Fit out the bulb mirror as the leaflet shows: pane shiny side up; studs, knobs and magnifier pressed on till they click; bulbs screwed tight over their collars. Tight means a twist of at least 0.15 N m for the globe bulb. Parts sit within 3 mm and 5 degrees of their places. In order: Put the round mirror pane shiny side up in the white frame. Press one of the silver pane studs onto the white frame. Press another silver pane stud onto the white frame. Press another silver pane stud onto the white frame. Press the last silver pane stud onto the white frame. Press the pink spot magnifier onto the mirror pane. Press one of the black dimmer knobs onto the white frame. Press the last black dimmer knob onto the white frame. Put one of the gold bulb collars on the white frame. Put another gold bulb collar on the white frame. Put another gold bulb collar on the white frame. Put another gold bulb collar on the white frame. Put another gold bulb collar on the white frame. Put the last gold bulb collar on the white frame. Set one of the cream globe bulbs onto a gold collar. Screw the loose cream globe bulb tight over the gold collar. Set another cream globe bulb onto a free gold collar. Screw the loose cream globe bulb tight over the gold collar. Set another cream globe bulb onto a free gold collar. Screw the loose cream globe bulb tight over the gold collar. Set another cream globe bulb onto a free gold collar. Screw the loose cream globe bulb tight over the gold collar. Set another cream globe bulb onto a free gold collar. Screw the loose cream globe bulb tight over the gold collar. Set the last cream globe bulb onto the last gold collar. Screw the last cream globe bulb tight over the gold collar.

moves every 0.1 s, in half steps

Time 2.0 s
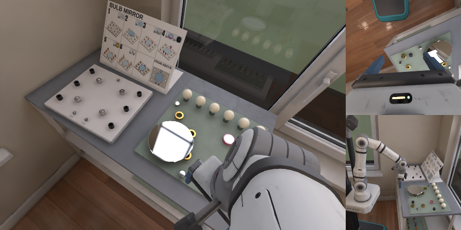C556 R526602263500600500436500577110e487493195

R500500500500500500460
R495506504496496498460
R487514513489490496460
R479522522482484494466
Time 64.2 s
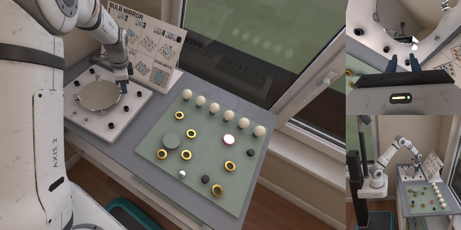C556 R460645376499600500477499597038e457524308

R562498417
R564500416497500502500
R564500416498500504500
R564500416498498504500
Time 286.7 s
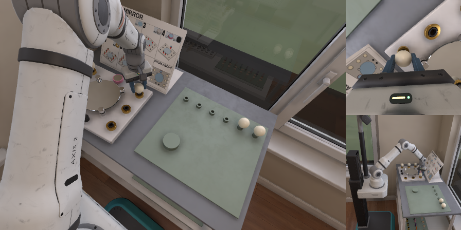C556 R473653384500600500408500461043e465532314

R500502497500614500500
R500502497498612501500
R500502497498612501500
R498502497500614500500
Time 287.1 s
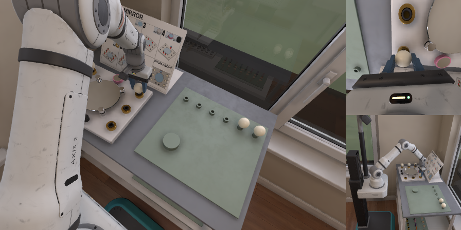C556 R473653384500600500409500542043e465532314

R498502497501614502500
R498502497501612502500
R498502497500612503500
R498502497501614502500
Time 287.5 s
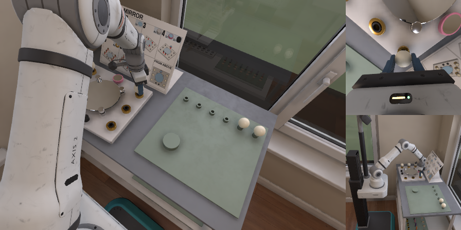C556 R473653384501600500470501595043e465532314

R497502500501614502500
R497502500501612502500
R497502500501612502500
R497502500501614502500
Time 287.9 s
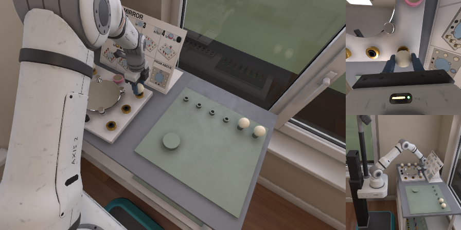C556 R473653384500600499541500591043e465532314

R497502500503614500500
R497502500503612500500
R498502501500606500514
R498502501500568500500
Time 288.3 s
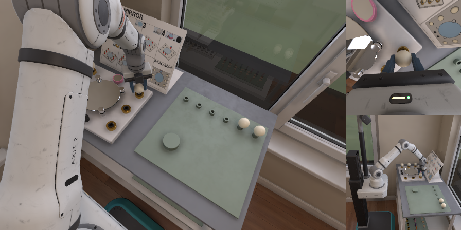C556 R473653384500600500597500522046e465532314

R500500500500526500500
hold
R500496500500492500500
R498498501500452500500
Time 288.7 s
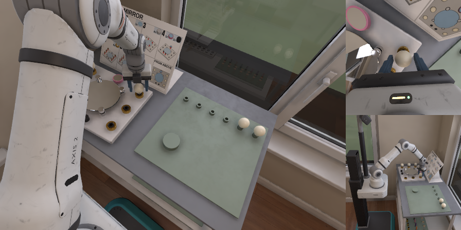C556 R473653384500600500599500512057e465532314

R500498500502412499500
R500500500502392499500
R499500498500388500500
R500500500499386498500
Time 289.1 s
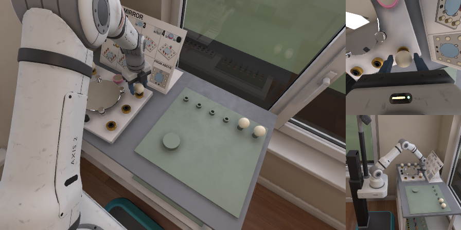C556 R472653384500600500566500575057e465532314

R500500500499386498500
R500500500500388500500
R500500500500388500500
R500498500500388500500
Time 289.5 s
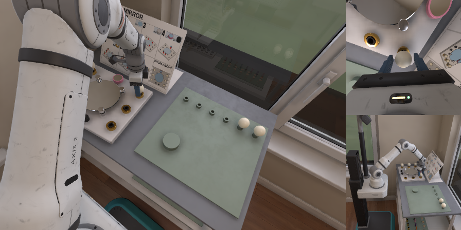C556 R473653384500600500489500599057e465532314

R499498498499388498500
R500500500499388498500
R500500500500388500500
R500500500500388500500
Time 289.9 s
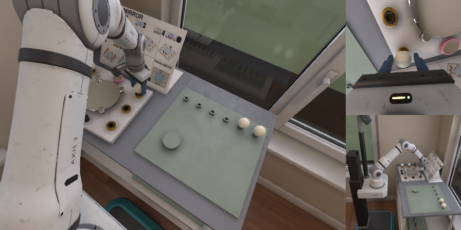C556 R472653384500600500419500559057e465532314

R502500499500388500500
R500500500499386498500
R500500500500386497500
R499500498502388499500
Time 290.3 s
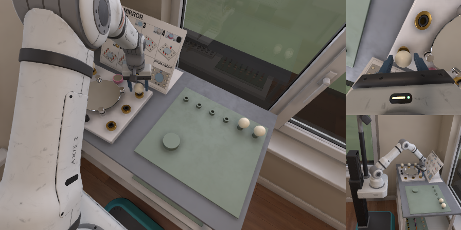C556 R473653384500600500402500480057e465532314

R499498498500388500500
R500498500499388498500
R500500500499388498500
R500500500500388500500
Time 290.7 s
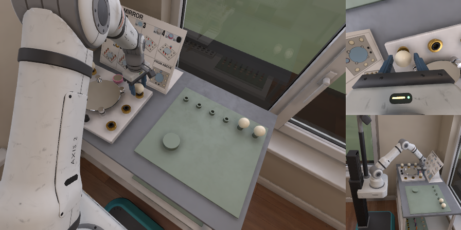C556 R472653384500600500448500414057e465532314

R500500500500388500500
R500500500500388500500
R500500500500386500500
R502498499502388499500
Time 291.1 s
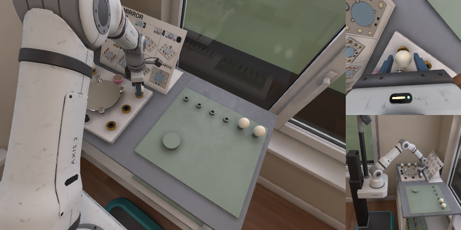C556 R472653384500600500528500404057e465532314

R502498499502388499500
R499500498499388498500
R498500501499394498460
R500500500500430500460
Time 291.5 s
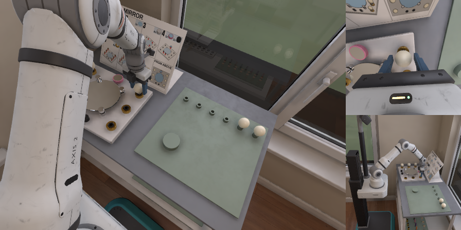C556 R472653384500600500589500454057e465532314

R500498500500470500460
R500500500500492500460
R500500500500498500460
R500500500500500500490
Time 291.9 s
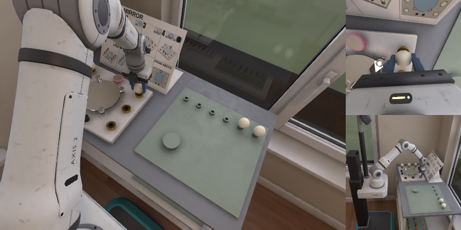C556 R473653384500600500594500467043e465532314

R500500500500500500490
R500500500500500500490
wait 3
R500500500501546502500
R500500500501592502500
R500500500500612500500
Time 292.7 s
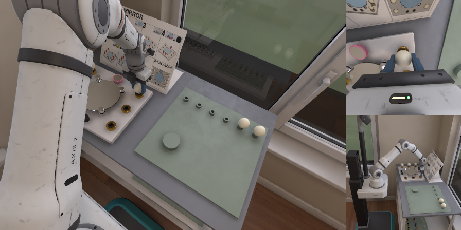C556 R473653384500600500579500439043e465532314

R500502500501614502500
R500502500501614502500
R500502500501614502500
R500502500501612502500
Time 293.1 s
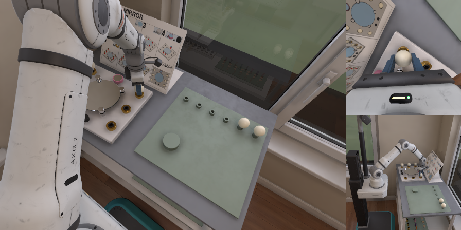C556 R472653384500600500507500400043e465532314

R500502500501612502500
R502502499501614502500
R502502499500614500500
R500502497500614500500
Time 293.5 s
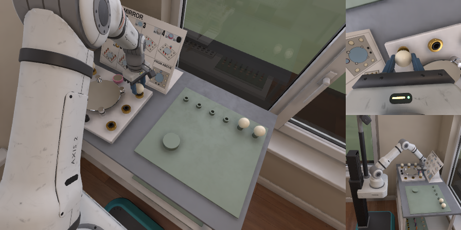C556 R472653384500600500431500427043e465532314

R500502497500614500500
R500502497500612500500
R500502497500612500500
R500502497500614500500
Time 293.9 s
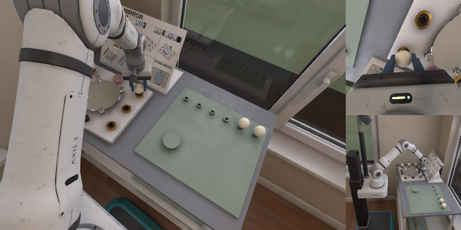C556 R473653384500600500400500502043e465532314

R499502498500614500500
R499502498501612502500
R499502498501612502500
R498502497501614502500
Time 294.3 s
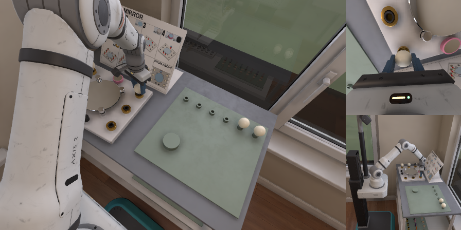C556 R473653384501600500426500568043e465532314

R498502497500614503500
R499502498500612503500
R497502500501612502500
R497502500501614502500
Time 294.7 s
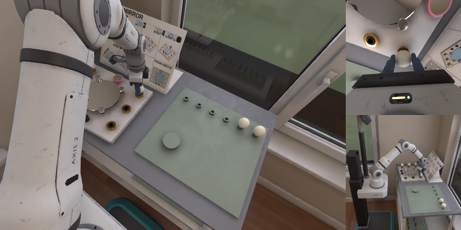C556 R473653384500600499500501600043e465532315

R497502500501614502500
R497502500503614500500
R497502500503614500500
R499502498501614502500
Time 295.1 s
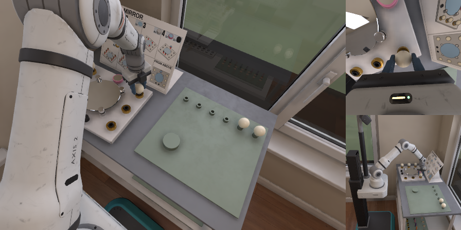C556 R473653384500600501580499560045e465532314

R499502498498610501500
R499502498500572500500
hold
hold
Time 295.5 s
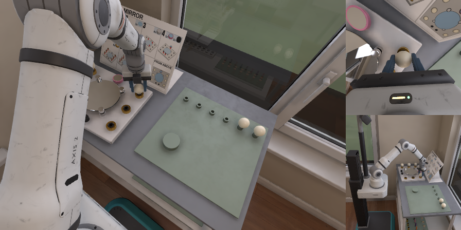C556 R473654384500600500599500513044e465532315

hold
R499502498500502500515
R499502498500502500513
hold
hold
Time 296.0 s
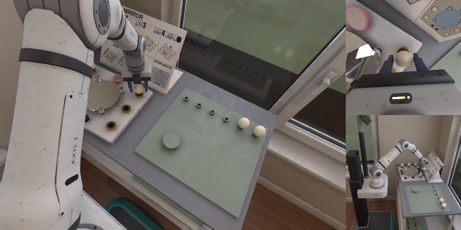C556 R472654384500600500599500512057e465532315

hold
hold
R501498502500476500500
R500496500500432500500
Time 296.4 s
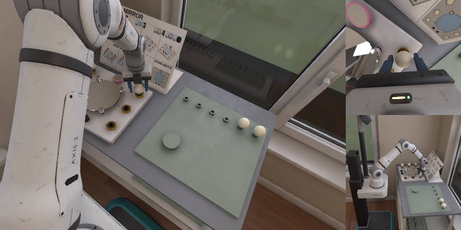C556 R473654384500600500597500525057e465532315

R500496500499398498500
R500496500499388498500
R500496500500388500500
R502496499500388500500
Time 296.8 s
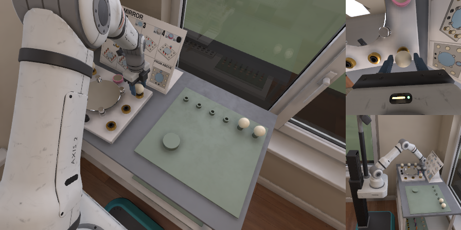C556 R473653384500600500549500587057e465532314

R500496497500388500500
R499496498499388498500
R500480500499406498500
R500454500500438500500
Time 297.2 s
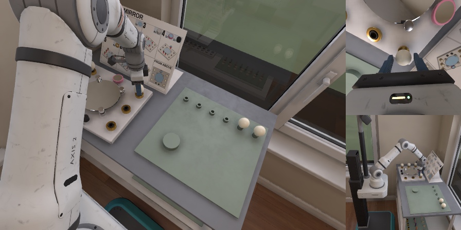C556 R473650384500600500478500598057e464531314

R518442493500460500500
R552454482500466500500
R579474478500466500505
R591490473500464500500
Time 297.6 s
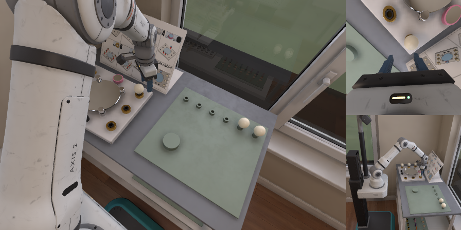C556 R484642381500600500453500588057e469525308

R592496470500464500500
R592500470499464498500
R593500472499464498500
R593500472499464498500
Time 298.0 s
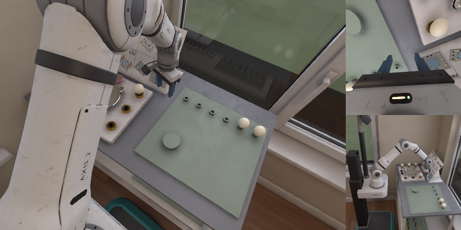C556 R502642375500600500434500575062e479525305

R592500470500464500500
R592500470500462500500
R592500470499462498500
R593498472499464498500
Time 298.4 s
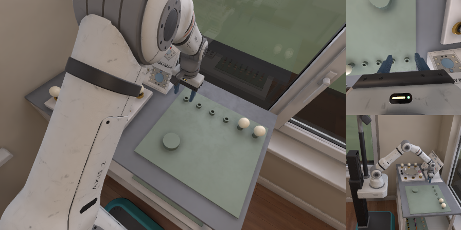C556 R524642368500600500414500551062e489526302

R593498472500464497500
R592500470502464499500
R592500470500464500500
R592500470499464498500
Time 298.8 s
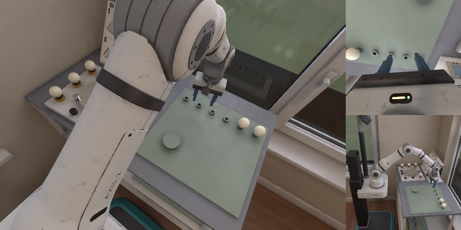C556 R543642362499600500404499527062e499528299

R593498472499462498500
R592498470499462498500
R593500472500464500500
R592500470500464500500
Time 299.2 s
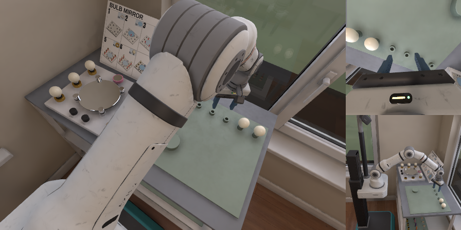C556 R561642357499600500400499503062e509534296

R593500472500464497500
R592500470500464497500
R586510473500464500500
R578526476500466500500
